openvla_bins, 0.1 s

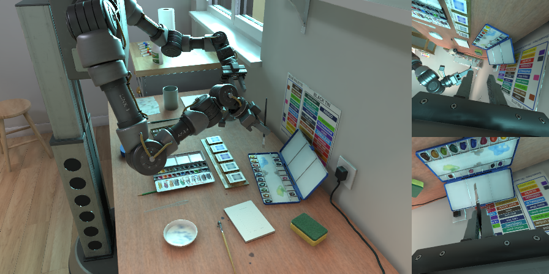R 207 -23 1112, 73 52 44, -11 -54 83, 6. L 143 -204 1373, 25 83 -50, 95 -11 29, 30. Base. Camera 786, 0 -85 -53

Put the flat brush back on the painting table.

120 122 142 131 121 118 0 125 132 116 125 135 126 70 128 128 128
